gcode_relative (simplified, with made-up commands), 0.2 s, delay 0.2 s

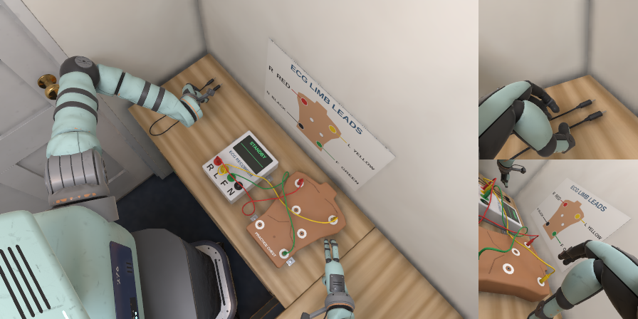R 519 -24 143, 14 40 -91, 29 86 42, 81, tips 13 -10 103, 18 89 104, 3 90 105. L 296 594 71, 51 26 -82, 49 -87 4, 11, tips 15 -23 90, 15 -56 91, 6 -37 62. Base. Camera 317 -25 1056, 5 34 -94, 97 -23 -3

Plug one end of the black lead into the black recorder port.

T2 G91 G1 X-0.4 Y4.3 Z-7.4 A-0.1 B-0.1 C-0.3 S11.0
